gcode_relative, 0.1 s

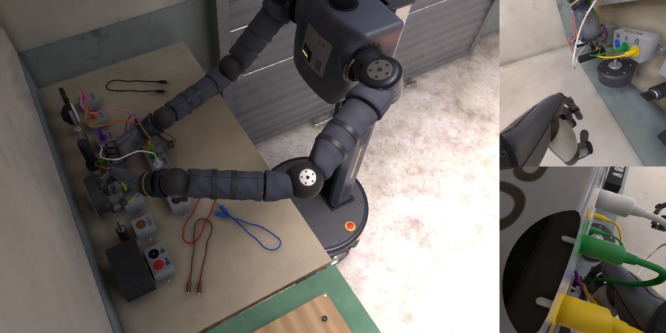R 773 -154 65, 78 -50 -37, 57 82 9, 0, tips 16 35 106, 19 56 109, 7 45 64, -10 43 57, -22 41 52. L 823 127 231, 91 5 -41, -6 100 0, 11, tips 17 -29 106, 17 -65 108, 6 -44 74, -10 -40 66, -21 -39 60. Base. Camera 750 812 1214, -26 -51 -82, -89 46 0

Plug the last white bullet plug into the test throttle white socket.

T1 G91 G1 X-0.9 Y-0.6 Z-3.1 A0.0 B0.0 C0.0 S0.5
T1 M100 (little) -0.5 0.1 -1.1
T2 G91 G1 X0.0 Y0.0 Z0.0 A0.0 B0.0 C0.0 S10.4
